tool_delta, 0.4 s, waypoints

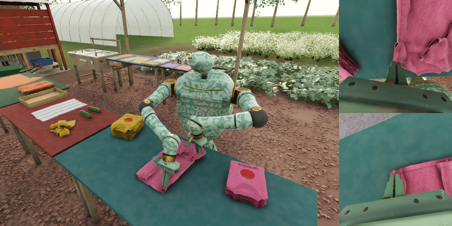R -38 738 616, -18 89 -42, -80 12 58, 2. L 157 691 805, 15 98 13, -58 -2 81, 3. Base. Camera 786, -1 48 88, 100 2 0

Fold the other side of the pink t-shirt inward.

R506516489507500503498 L506542475501492476498 B500500500
